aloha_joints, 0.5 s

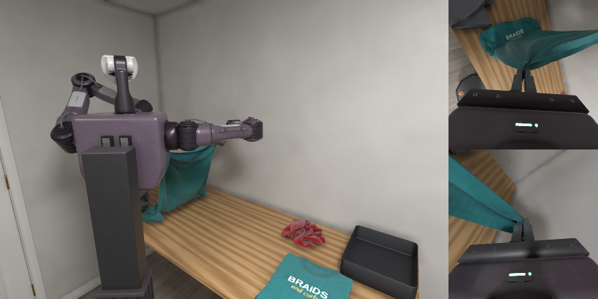R joints 90 69 -94 85 -24 12 -161, 707 -326 458, 77 44 -47, 58 -16 80, 2. L joints 133 11 -103 125 -66 -1 53, 405 -44 461, 51 -16 -85, 33 -87 36, 5. Torso joints 913. Base. Camera -821 -333 779, 97 -3 -24, -4 -100 0
[2.316, 0.184, -1.794, 2.190, -1.160, -0.012, 0.916, 0.04, 1.578, 1.203, -1.646, 1.489, -0.420, 0.210, -2.809, 0.02, 0.913, 0.000, 0.000, 0.000]

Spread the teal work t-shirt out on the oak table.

[2.306, 0.213, -1.816, 2.184, -1.146, -0.019, 0.880, 0.06, 1.580, 1.165, -1.649, 1.460, -0.431, 0.202, -2.808, 0.01, 0.913, -0.067, -0.074, 0.001]
